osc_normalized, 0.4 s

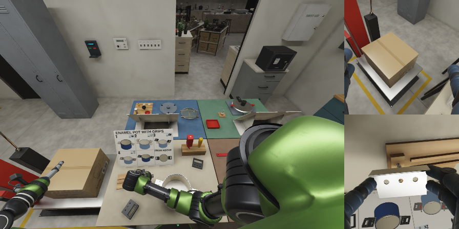R 444 -4 967, 38 14 -91, 22 95 24, 67, tips 0 -44 145, 12 41 146, -12 41 146. L 562 367 1265, 82 22 -53, 25 -97 0, 126, tips 0 75 145, 12 -74 147, -12 -74 147. Base. Camera 104 -39 1848, 61 -35 -71, -50 -87 0

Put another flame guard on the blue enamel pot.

[-0.144, -0.160, 0.223, -0.219, 0.160, 0.572, 0.17, 0.000, 0.000, 0.000, 0.000, 0.000, 0.000, 0.000, 0.000, 0.000, 0.000, 0.000, 0.000, 0.000, 0.000, 0.000, -1.00, 0.000, 0.000, 0.000, 0.000, 0.000, 0.000, 0.000, 0.000, 0.000, 0.000, 0.000, 0.000]
